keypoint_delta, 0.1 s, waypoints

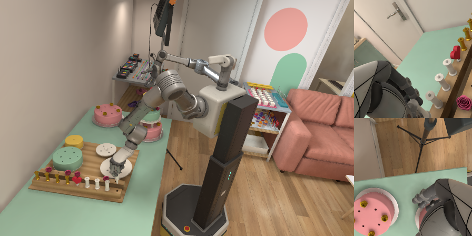R -159 687 1721, -69 41 -60, 31 91 27, 104, tips 9 -10 133, 25 112 135, 6 113 135, -11 113 131. L -179 869 878, -3 100 -4, 59 5 80, 10, tips 16 -36 134, 26 -61 136, 7 -63 135, -11 -44 63. Base. Camera 1027, 7 50 86, 99 -15 0

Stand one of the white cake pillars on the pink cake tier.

R498500500501501500502501500t500500500i500500500r500500500 L461486595497499492505500511t501487496i498509497m500504498r500498497 B500500499
